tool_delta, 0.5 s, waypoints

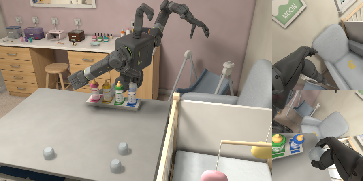R -31 652 1259, 1 100 -2, 84 0 54, 46, tips 15 16 124, 24 77 125, 6 78 125, -10 42 56, -22 42 51. L 449 502 1749, 16 98 -7, -91 18 37, 96, tips 15 12 123, 21 -106 124, 4 -106 125, -13 -107 122, -28 -104 102. Base. Camera 848, -1 47 88, 100 2 0

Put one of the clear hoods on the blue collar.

R591545508499501438485t502526494i498486498m500487497r500500501l501499501 L499500500500500500500
